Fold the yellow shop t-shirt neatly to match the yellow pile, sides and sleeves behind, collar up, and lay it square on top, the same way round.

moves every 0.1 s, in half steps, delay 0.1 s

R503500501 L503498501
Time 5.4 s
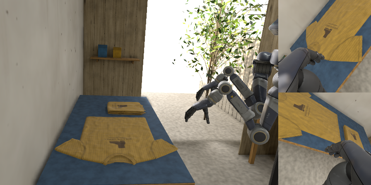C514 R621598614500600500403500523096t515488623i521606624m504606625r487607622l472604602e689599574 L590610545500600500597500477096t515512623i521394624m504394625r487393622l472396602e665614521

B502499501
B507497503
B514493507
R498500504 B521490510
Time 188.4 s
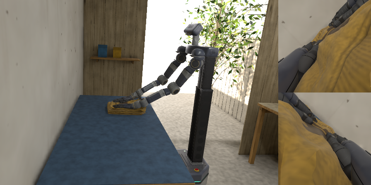C514 R469675774461590480420456459029t550605574i527645595m504654601r482646596l460622587e571611833 L474676737457590510587544480028t551395574i527357597m505347602r482355597l460377585e586610739

R500488500r500499501l500499500 L503490501
R502478499l499504495 L502482499
R502466499l499504495 L502470499
R500456500l499504495 L503458501i500500499l500500499
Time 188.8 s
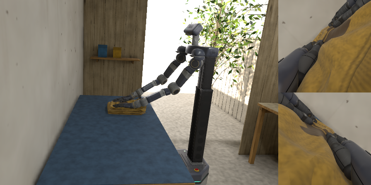C514 R469673774461590480420456459029t550605574i527645595m504654601r483645598l461619590e569609836 L474674736457590510588544480028t551395574i526357598m505347602r482355598l460378586e587610740

R503450501t503500500 L503450501t503501500m500500499l500499499
R504448500t504499500 L504446500t504501500
R506450501t504499500 L506446498
R509450504501500497500 L511448498m500499500
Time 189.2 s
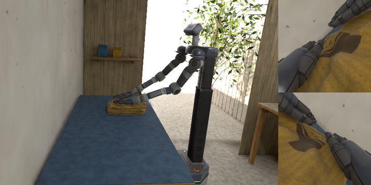C514 R469662774461590480420456459030t553605574i527645595m504654601r482645598l461620589e565603845 L474664736457590510588544480029t554396574i526357597m505347602r482356598l460377585e590611743

R517452504502500496500e470450538 L517450497498498497500e509494525
R524456504504502495500e473450536 L524452497498496494500e511492529
R529456508505504492500e479454534 L532452494499496491500e513494525
R534456509505502490500 L537454491498498489500e514496522
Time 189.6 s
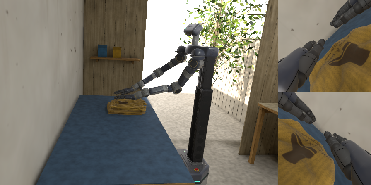C514 R472652775463591482419459459031t556604574i527645595m504654601r482645598l461620588e560593854 L477653736459591508589542481030t555396574i526357597m505346602r482356598l460377585e594610748

R537458510505502490500 L540456492498498489500
R537460510505504490500 L540456492498496489500
R539460509505504490500 L540458492498496489500
R537460510505502490500 L538458493498496489500
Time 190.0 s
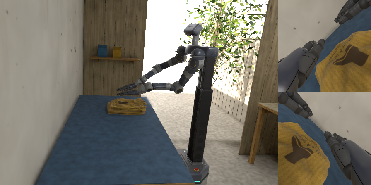C514 R480643778469594486415466460031t556604574i527645595m504654601r482645598l461620588e557584861 L486644734466594506592534483029t555396574i526357597m505346602r482356598l460377585e598610753

R534462509504502491500 L538460493498496489500
R534462509504502491500 L538460493498498489500
R536462508504502491500e491458515 L538462493498498489500e497488518
R536462508505504490500 L538462493498498489500
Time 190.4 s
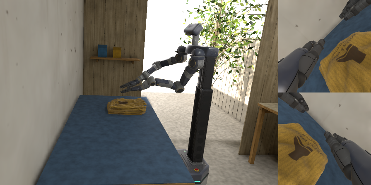C514 R488635780476597489412474461031t556604574i527645595m504654601r482645598l461620588e556576866 L494635732474596504595526485029t555396574i526357597m505346602r482356598l460377585e600610755

R537462510505504490500 L538462493500496488500
R537462510504502491500 L540464492500496488500
R538464512504502491500 L540464492498498489500
R540464510505504490500 L542464492498498489500
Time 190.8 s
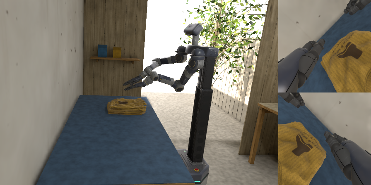C514 R496627783483598493409482463031t556604574i527645595m504654601r482645598l461620588e556568870 L503627731482598502598518487029t555396574i526357597m505346602r482356598l460377585e600607759

R540464510505504490500e497460511 L542464492500496488500
R541466512505502490500 L544466491500496488500
R541468512504502488500 L544468491500498488500
R540470510504504488500 L542470492500498488500
